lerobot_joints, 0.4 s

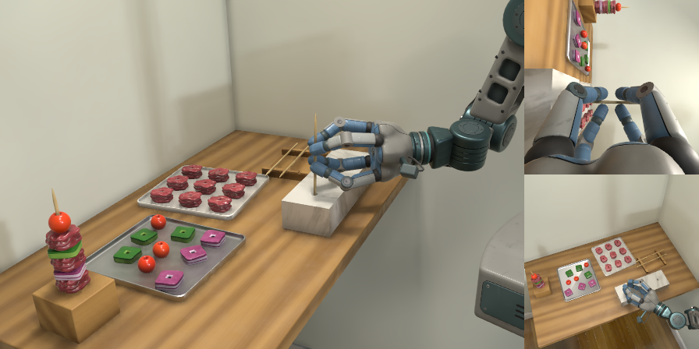R joints 111 -114 58 113 -81 -45 -32, 481 129 133, 67 74 -1, 53 -47 71, 25, tips 0 -22 157, 22 0 157, 0 22 157, -22 0 158. Torso joints 509. Base. Camera -133 828 507, 68 -62 -40, -69 -72 -5
{"j1.pos": 111.3, "j2.pos": -114.5, "j3.pos": 57.8, "j4.pos": 113.4, "j5.pos": -80.5, "j6.pos": -44.6, "j7.pos": -32.0, "grip.pos": 16, "thumb_x.pos": 0.0, "thumb_y.pos": -22.0, "thumb_z.pos": 157.5, "index_x.pos": 22.0, "index_y.pos": 0.0, "index_z.pos": 157.4, "middle_x.pos": 0.0, "middle_y.pos": 22.0, "middle_z.pos": 157.3, "ring_x.pos": -22.0, "ring_y.pos": 0.0, "ring_z.pos": 157.6, "t1.pos": 509.1, "forward.pos": 0.0, "left.pos": 0.0, "turn_left.pos": 0.0}

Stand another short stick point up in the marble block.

{"j1.pos": 115.0, "j2.pos": -112.6, "j3.pos": 53.0, "j4.pos": 115.8, "j5.pos": -76.5, "j6.pos": -37.7, "j7.pos": -30.0, "grip.pos": 16, "thumb_x.pos": 0.0, "thumb_y.pos": -22.6, "thumb_z.pos": 157.6, "index_x.pos": 22.4, "index_y.pos": 0.0, "index_z.pos": 157.4, "middle_x.pos": 0.0, "middle_y.pos": 22.0, "middle_z.pos": 157.3, "ring_x.pos": -22.4, "ring_y.pos": 0.0, "ring_z.pos": 157.6, "t1.pos": 510.9, "forward.pos": 0.0, "left.pos": 0.0, "turn_left.pos": 0.0}
